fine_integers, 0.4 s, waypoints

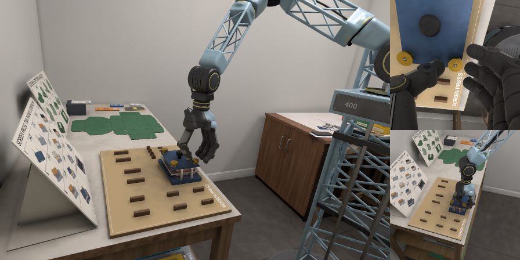R 525 -381 103, 0 0 -100, -99 13 0, 31, tips 0 -28 176, 30 26 178, 0 26 178, -30 26 178. Camera 1022 241 472, -58 -75 -32, -81 58 9
52539,-38107,10336,20704,-23598,51,3055,0,-2819,17585,3034,2568,17803,0,2566,17802,-3034,2584,17805

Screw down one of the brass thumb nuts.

52436,-38168,9325,20612,-23672,62,3063,0,-2869,17601,3034,2575,17824,0,2597,17806,-3034,2613,17809
